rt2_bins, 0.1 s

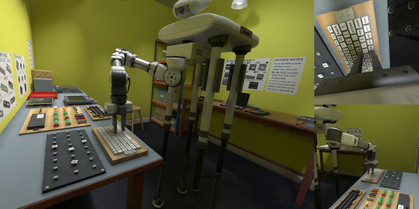R 571 29 33, -4 1 -100, -100 0 4, 25. Base. Camera 803 602 284, -59 -78 -21, -81 59 8

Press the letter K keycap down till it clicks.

0 121 132 141 128 128 128 113 128 128 128
